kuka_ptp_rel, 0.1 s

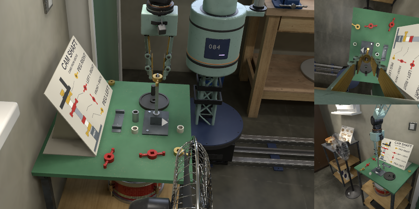R joints 23 35 101 0 44 -22, 736 -295 241, 0 0 -100, -1 -100 0, 35. Torso joints 153. Camera 1955 -280 979, -81 -1 -59, -3 100 3

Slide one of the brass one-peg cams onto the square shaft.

PTP_REL {A1 0.00, A2 0.08, A3 -0.02, A4 0.00, A5 -0.04, A6 0.01}
GRIP(0.0)
